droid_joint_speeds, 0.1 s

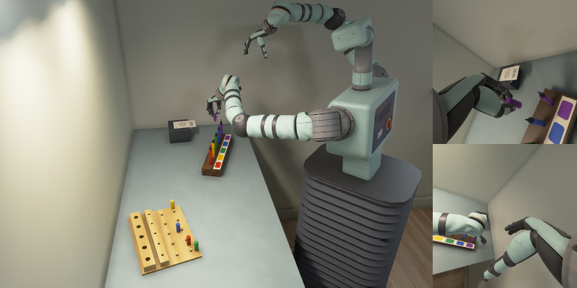R joints 141 40 -89 81 -110 101 -141, 490 20 496, 0 0 -100, 100 0 0, 81, tips 13 -10 103, 18 89 104, 3 90 105. L joints 77 27 -45 69 66 -99 82, 665 88 190, -1 0 -100, -99 -10 1, 7, tips 13 -28 105, 20 -49 105, 5 -46 105. Torso joints 244. Base. Camera -313 1270 934, 55 -66 -51, -78 -63 -2

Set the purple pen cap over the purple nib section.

[0.00, -0.01, 0.00, -0.01, 0.00, 0.00, 0.00, 0.00, 0.000, 0.000, 0.000, 0.000, 0.000, 0.000, 0.000, 0.000, 0.000, 0.13, -0.27, -0.05, -0.24, -0.07, 0.10, -0.06, 1.00, 0.000, 0.000, 0.000, 0.000, 0.000, 0.000, 0.000, 0.000, 0.000, 0.000, 0.000, 0.000, 0.00]
